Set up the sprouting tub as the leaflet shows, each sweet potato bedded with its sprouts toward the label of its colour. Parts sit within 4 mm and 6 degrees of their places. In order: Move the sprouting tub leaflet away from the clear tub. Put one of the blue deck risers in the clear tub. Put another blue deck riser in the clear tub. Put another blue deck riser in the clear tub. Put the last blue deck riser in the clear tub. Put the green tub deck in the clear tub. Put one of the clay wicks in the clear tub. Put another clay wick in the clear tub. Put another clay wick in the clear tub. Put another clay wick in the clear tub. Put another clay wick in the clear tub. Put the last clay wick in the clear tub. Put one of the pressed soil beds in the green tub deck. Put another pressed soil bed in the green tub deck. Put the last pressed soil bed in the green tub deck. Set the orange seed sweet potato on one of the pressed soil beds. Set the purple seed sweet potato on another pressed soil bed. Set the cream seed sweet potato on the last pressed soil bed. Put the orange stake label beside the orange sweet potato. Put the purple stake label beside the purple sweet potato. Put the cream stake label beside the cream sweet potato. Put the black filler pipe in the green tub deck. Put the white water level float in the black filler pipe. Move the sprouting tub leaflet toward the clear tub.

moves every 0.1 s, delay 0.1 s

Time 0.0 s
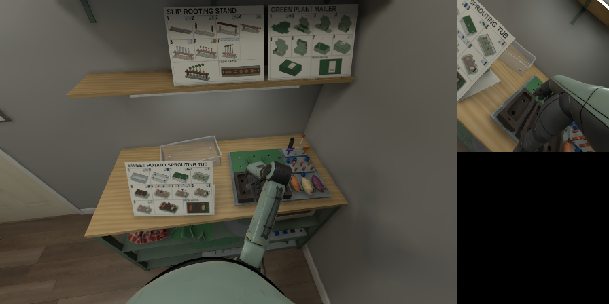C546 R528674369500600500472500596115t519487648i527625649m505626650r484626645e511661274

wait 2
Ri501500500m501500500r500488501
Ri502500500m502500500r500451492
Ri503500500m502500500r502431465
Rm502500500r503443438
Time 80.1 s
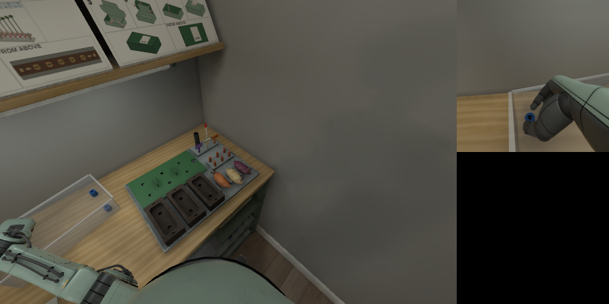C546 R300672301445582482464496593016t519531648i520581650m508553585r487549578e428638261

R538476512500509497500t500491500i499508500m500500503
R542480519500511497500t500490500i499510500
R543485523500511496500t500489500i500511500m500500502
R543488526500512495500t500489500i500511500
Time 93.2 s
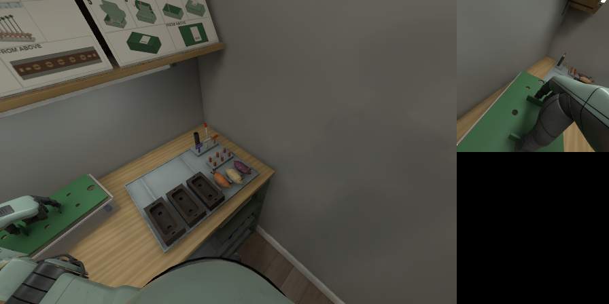C546 R329651317480597516558498581070t520496649i520615650m508554576r486552568e409613261

hold
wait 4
R501503500500500501500
R501507501
R501510501
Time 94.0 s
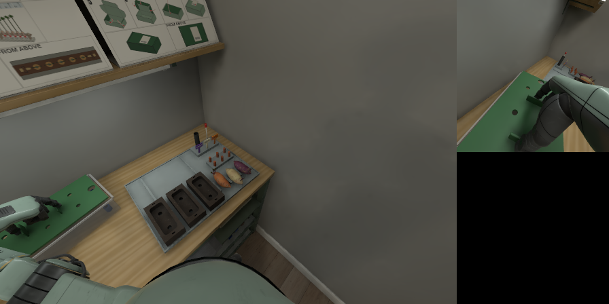C546 R329653317479597516558499581070t520496649i520615650m508554576r486552568e409614262

R500510500
R500510500
R500508500
R501504500
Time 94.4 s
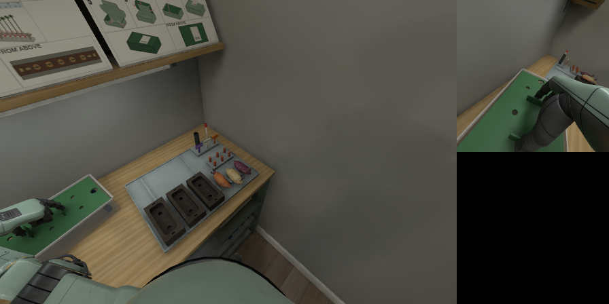C546 R329657317479597516558499581070t520496649i520615650m508554576r486552568e409615262

hold
hold
hold
hold
R500507499
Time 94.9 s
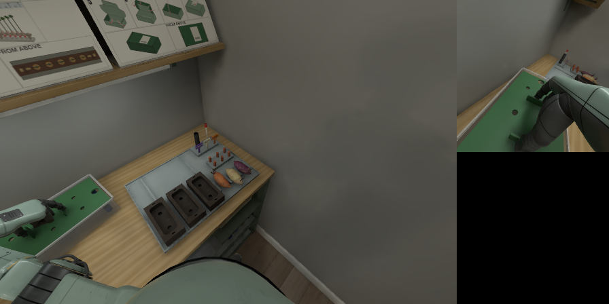C546 R329658317479597516558499581070t520496649i520615650m508554576r486552568e410615262

R500515499
R501519500501500500500
R501518500
R500515500
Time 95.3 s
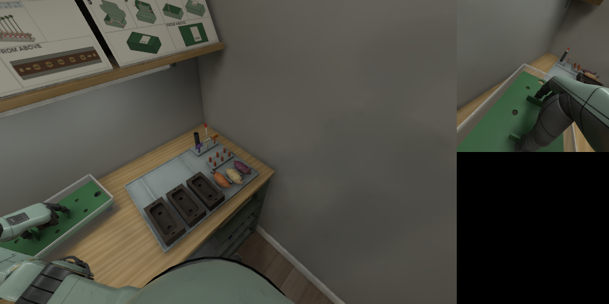C546 R329665317479596517558498581070t520496649i520615650m508554576r486552568e410616261

R500510500t502532501i501470501
R501505500t500511502i500490502
Rt500499500i500501500
hold
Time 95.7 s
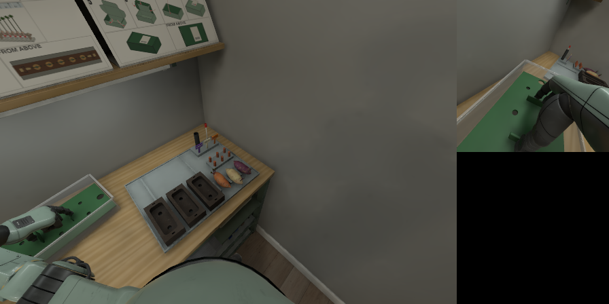C546 R329669317479596517558499581071t520495649i519616650m508554576r486552568e410617261

hold
Rt499500500i500500501
Rt500498500i501502500
Rt500495499i501506499m500499504r500499503
R500500500t500494499i500507498m500500507r500499506
Rt500497499i500505498m500500507r500499506
Rm500500507r500499506
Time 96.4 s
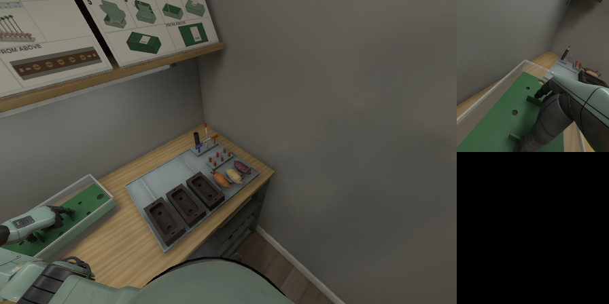C546 R329669317479596517558498581081t520488648i520624649m508553580r487551571e410617261

Rm500499506r500498505
Rm500499505r500498505
hold
hold
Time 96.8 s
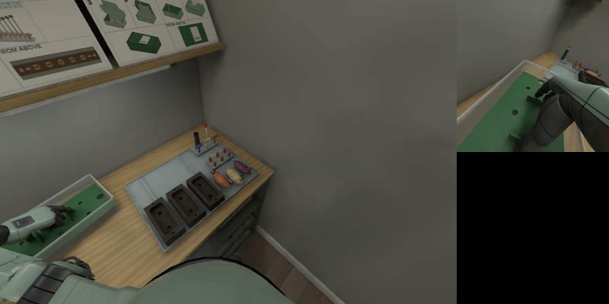C546 R329669317479596517558498581082t520487647i520625648m508552588r487549578e410617261

hold
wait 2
R500498500t499507501i499491502
R500489500t499510501i499487502
R501480501t500512501i500486502
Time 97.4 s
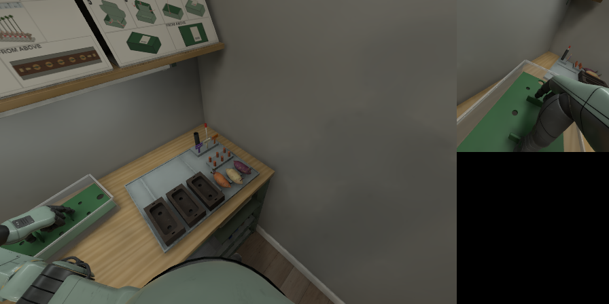C546 R329669317479596517558498581075t519491648i519620649m508552589r487548580e410617261

R506475504t500502501i500496501
R513473510t500509501i500492501m500500499r500500499
R524478518t500510501i500491501m500500497r500501497
R533485525501499499500t500501499i500500499m500500501r500500501
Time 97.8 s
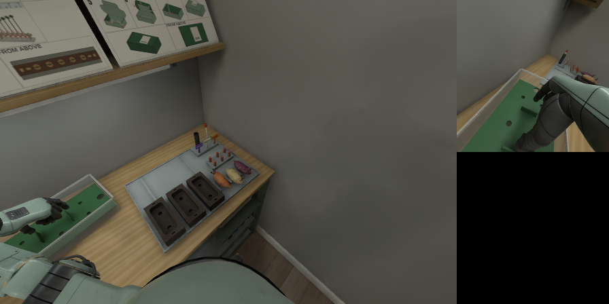C546 R333657321479596517558499581059t519501650i519608651m508552589r487548579e412619262

R539491529501499498500t500499499i500502499r500500501
R542494531501499498500t500501499i500499499m500500502
R543497532501499498500t500507500i500492500
R544499532501499498500t500510500i500490500
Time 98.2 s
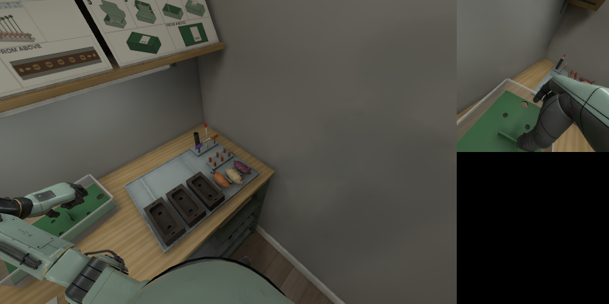C546 R350653333480596517557497582055t519505649i519605650m508552590r487548579e422630268

R544500531500499498500t500511500i500489500
R544500530500499498500t500511500i500490500
R545500529500500497500t500510500i500490500
R545500528t500510500i500489500
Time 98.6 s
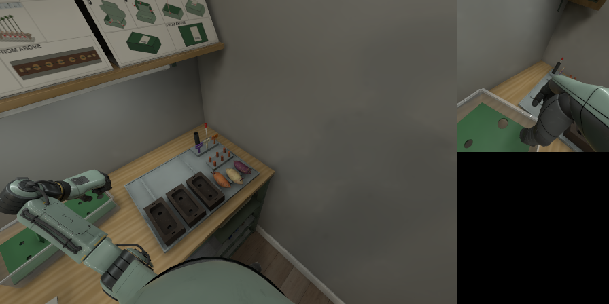C546 R370653347482597517555495584035t519518649i519592650m508552590r487548579e433639273

R545500527500500498500t500510500i501489500
R545499526499500497500t500510500i501494500
R546499526499501497500t500509500i501495500
R547499526499501497500t501511498i502486497m500500498r500500499
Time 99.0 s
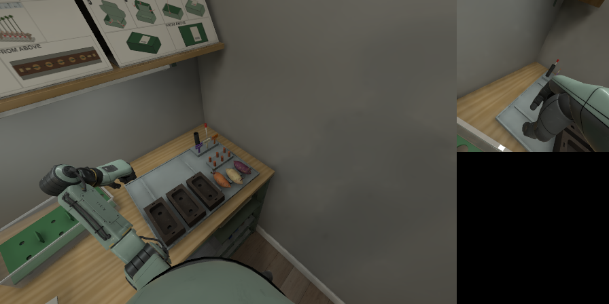C546 R390653359486598516555495584017t519530649i521581650m508552590r487548579e443645279

R547499525499501497500t500499500i500499500m499500500r500500501
R547499524498501497500t500499500i499502500r500500501
R548499524498501497500t500498501i499505501m500500501
R548499524499501497500t500501500
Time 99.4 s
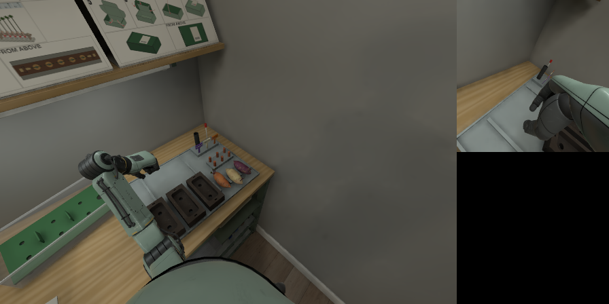C546 R412652371490599513555495583012t520533648i521577650m507552590r487548580e453647284

R548499523499501497500
R548499522498502497500
R548500522498502497500
R549500522499501497500
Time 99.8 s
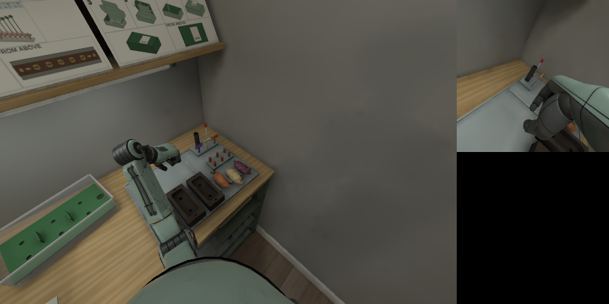C546 R433652381494599511557495582011t520534648i521577650m508552590r487548580e461649290

R549500521499501497500
R549501521498501497500
R549502522498501497500
R548504521499501497500
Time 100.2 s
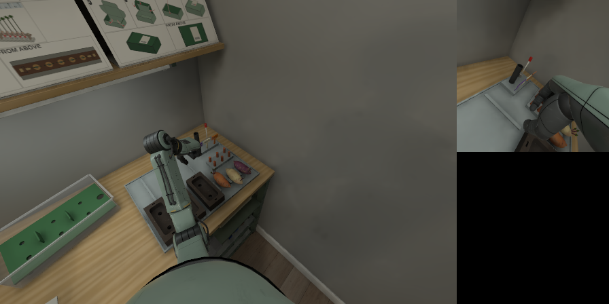C546 R455653391498600507557495582011t520534648i521577650m508552590r487548580e470648296

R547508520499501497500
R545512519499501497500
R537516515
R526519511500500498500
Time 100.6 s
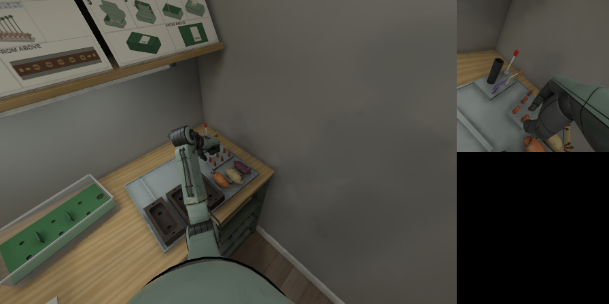C546 R476657400502600505558495581011t520534648i521577650m508552590r487548580e479648300

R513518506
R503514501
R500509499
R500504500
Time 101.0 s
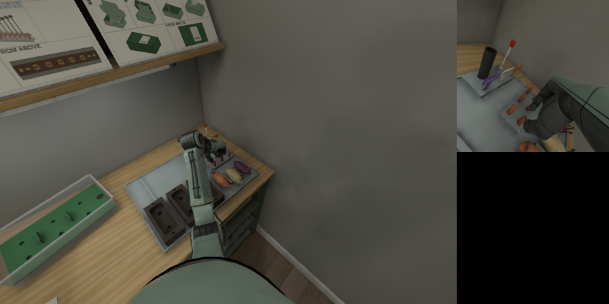C546 R481664402503600505558494581011t520534648i521577650m508552590r487548580e483649298

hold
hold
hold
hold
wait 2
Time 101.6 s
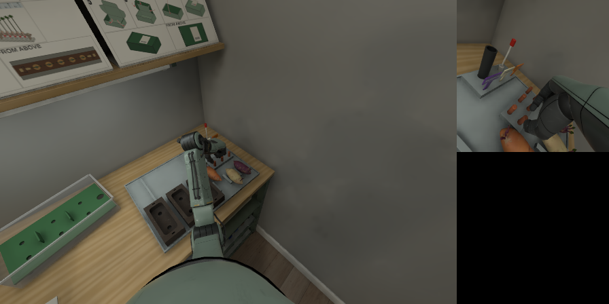C546 R481665402503600505558494581011t520534648i521577650m508552590r487548580e483650298

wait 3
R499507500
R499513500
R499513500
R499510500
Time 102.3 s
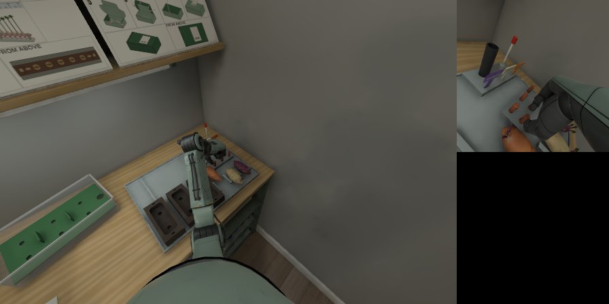C546 R481668402503600505558494581011t520534648i521577650m508552590r487548580e483651297

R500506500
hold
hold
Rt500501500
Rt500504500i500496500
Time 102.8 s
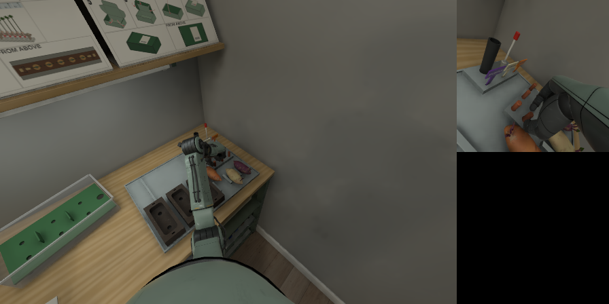C546 R481670402503600505558494581011t520534648i521577650m508552590r487548580e483651296

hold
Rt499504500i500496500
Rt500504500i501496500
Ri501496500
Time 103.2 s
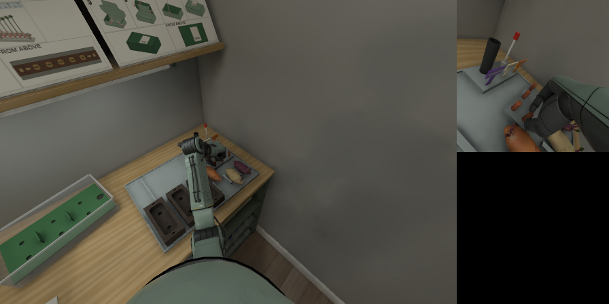C546 R481670402503600505558494581005t519539648i521573650m508552590r487548580e483651296

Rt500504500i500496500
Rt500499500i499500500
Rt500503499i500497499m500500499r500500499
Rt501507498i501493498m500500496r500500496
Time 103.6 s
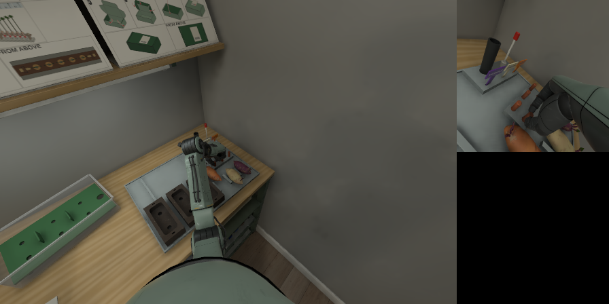C546 R481670402503600505558494581002t519540649i521571650m508552590r487548580e483651296

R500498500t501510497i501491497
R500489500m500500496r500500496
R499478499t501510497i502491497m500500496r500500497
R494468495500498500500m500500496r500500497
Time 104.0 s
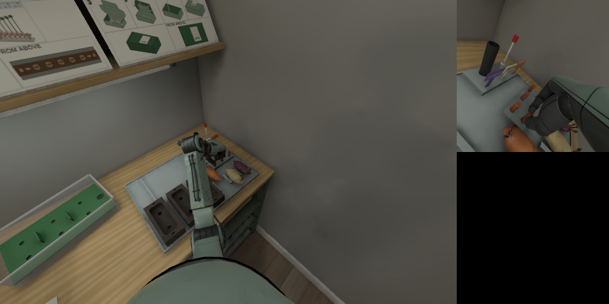C546 R481667402503600505558494581000t520542648i522570650m508553585r487549575e483651296

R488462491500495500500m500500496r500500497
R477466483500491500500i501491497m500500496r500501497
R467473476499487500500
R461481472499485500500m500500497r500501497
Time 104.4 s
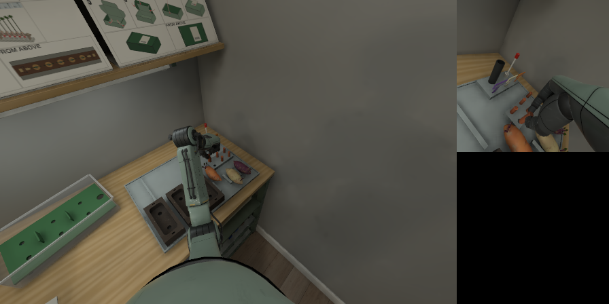C546 R473652396503600506549493587000t520542648i522570650m508553580r487549571e480649299

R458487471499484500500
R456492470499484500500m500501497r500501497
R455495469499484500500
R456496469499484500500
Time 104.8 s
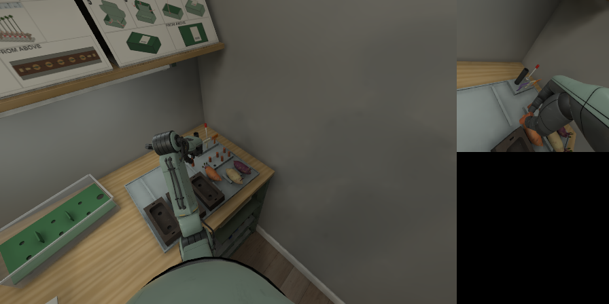C546 R455646383502600507527493596000t520542648i522570650m508553576r487550568e475651293

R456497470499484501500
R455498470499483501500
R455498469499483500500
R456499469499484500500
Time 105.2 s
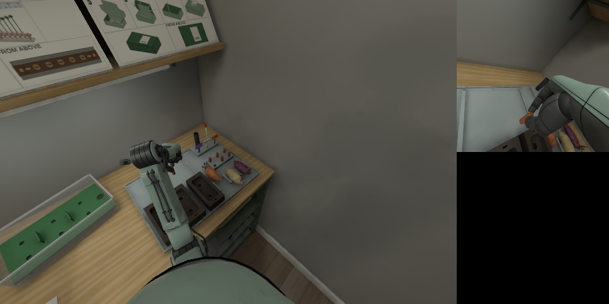C546 R435645369500600507503493600001t520542648i522570650m508554576r487551567e470653287

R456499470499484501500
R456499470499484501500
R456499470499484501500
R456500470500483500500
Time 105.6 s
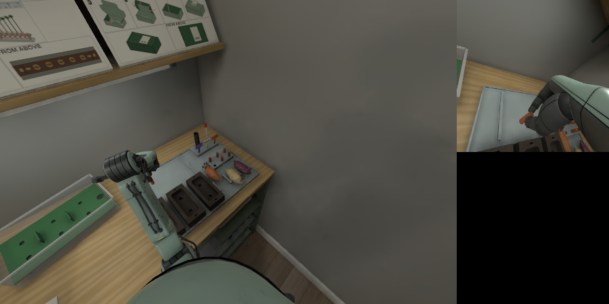C546 R416644356499600506478494597001t520542648i522570650m508554576r487551567e464654281

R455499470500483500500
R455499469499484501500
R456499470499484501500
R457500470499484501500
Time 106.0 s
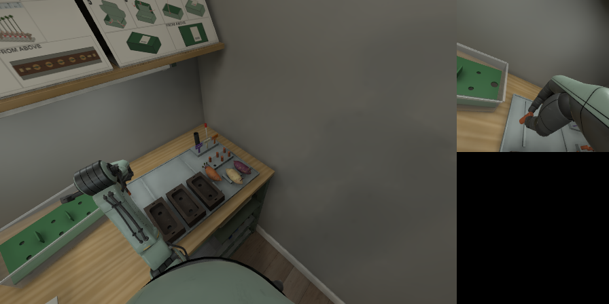C546 R396644342498600506455494589001t520542648i522570650m508554576r487551567e458653277

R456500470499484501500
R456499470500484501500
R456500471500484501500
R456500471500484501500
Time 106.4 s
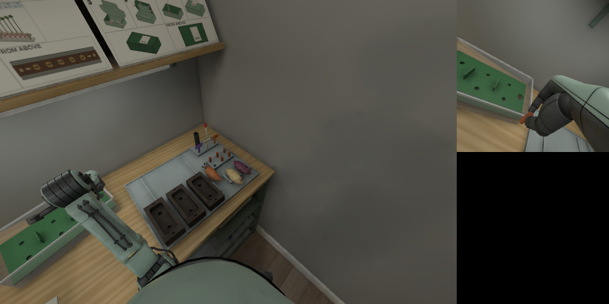C546 R376644328496600505434494575001t520542648i522570650m508554576r487551567e451651274

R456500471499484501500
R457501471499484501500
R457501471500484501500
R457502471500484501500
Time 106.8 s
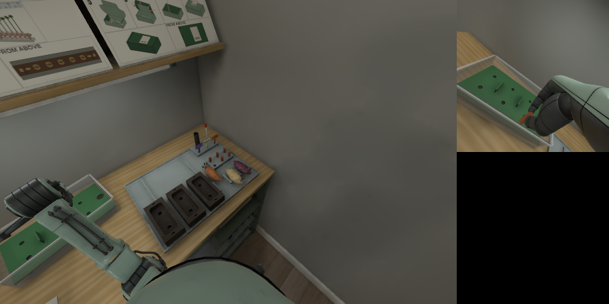C546 R357644315496600504418494557001t520542648i522570650m508554576r487551567e443648271

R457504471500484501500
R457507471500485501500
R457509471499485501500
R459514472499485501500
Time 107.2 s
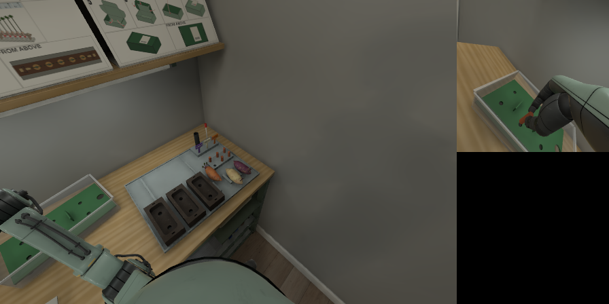C546 R338646302495600502407495536001t520542648i522570650m508554576r487551567e435643268

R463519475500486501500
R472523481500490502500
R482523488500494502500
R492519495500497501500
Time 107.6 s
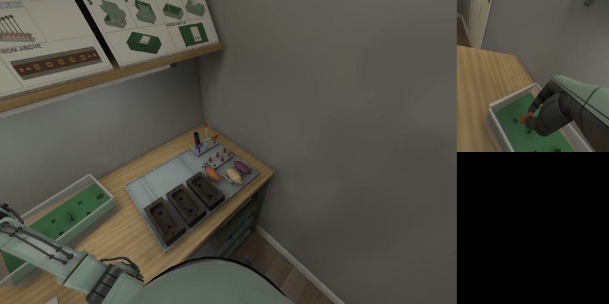C546 R324655292495600501402495518001t520542648i522570650m508554576r487551567e429639265

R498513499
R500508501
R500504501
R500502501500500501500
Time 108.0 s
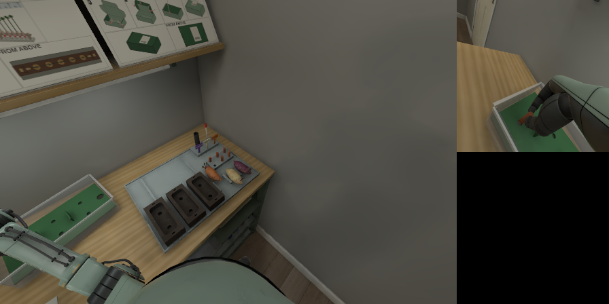C546 R322660291494600501402494516001t520542648i522570650m508554576r487551567e430640264

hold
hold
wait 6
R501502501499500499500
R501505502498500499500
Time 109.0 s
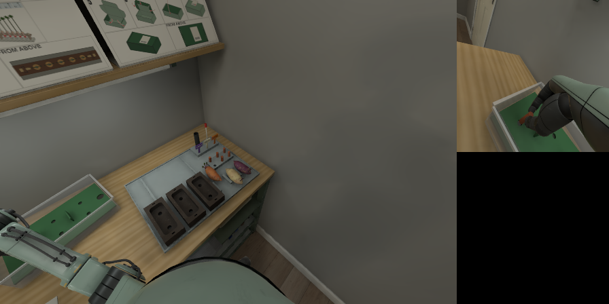C546 R322660291494600501402493516001t520542648i522570650m508554576r487551567e430640264

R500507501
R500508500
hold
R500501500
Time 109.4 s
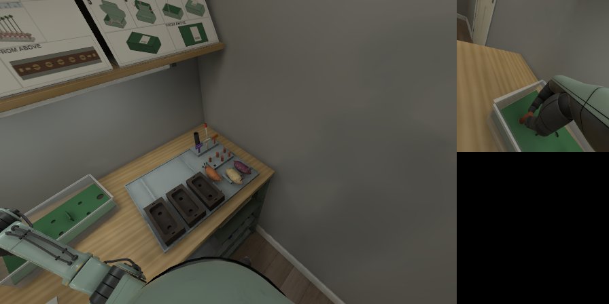C546 R322663291495600499402495517001t520542648i522570650m508554576r487551567e431640265

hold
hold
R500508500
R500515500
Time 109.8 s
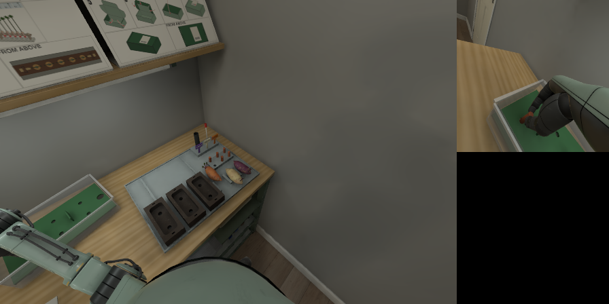C546 R322664291494600499402495517001t520542648i522570650m508554576r487551567e431640265

R500516500
R500511500t501507498i501493498r500501500
R501506500t500502499i500498499
Rt500499500i500501500r500499500
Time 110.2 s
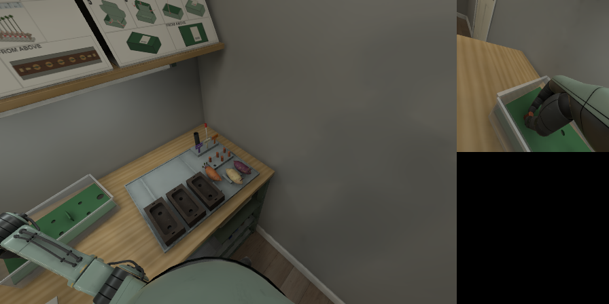C546 R322670291495600499402495516001t520542648i522570650m508554576r487551567e433642264

Rr500499500
Rt500499500i500501500
Ri500501500
Rt500497500i499503500
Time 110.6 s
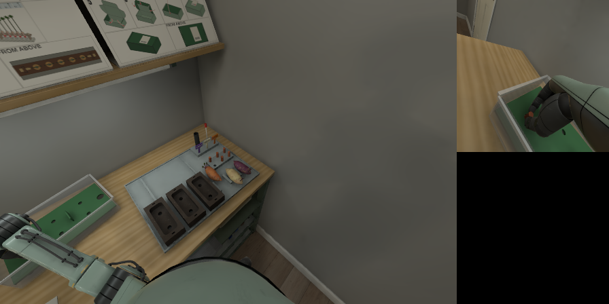C546 R322670291494600499402495517003t519540648i522571650m508554576r487550567e433642264

hold
Ri499503500m500499503r500499503
Rt500499500i500502500m500500505r500499506
R500498500t501498500i500502500m500497507r500499506
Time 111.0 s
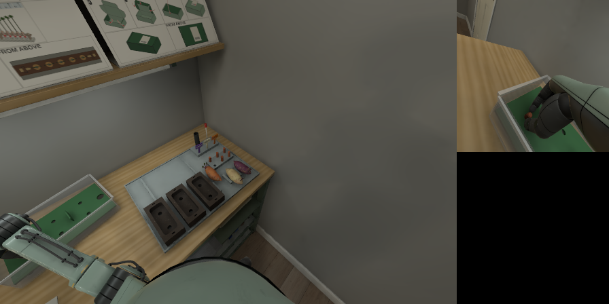C546 R322670291494600499402495517007t519537648i521574650m508553576r487550568e433642264

R500489500t501497500i500502500m500499508r500499507
R502478501t500498500m500501505r500499506
R512471509500502500500m500502504
R524471518500504500500m500500503r500500502
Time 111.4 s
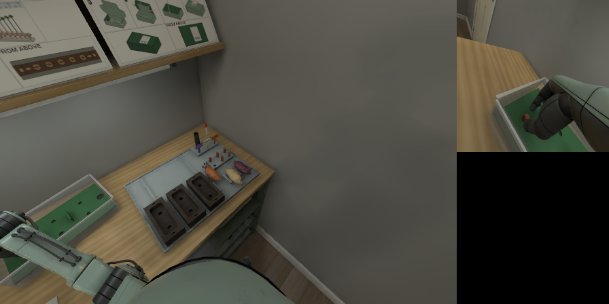C546 R323666292494600500402494517010t520535648i521577650m508552585r487548577e432641265

R534476526499506499500m500500503r500500501
R540483531499507499500
R542490532500508499500
R543493533500508499500
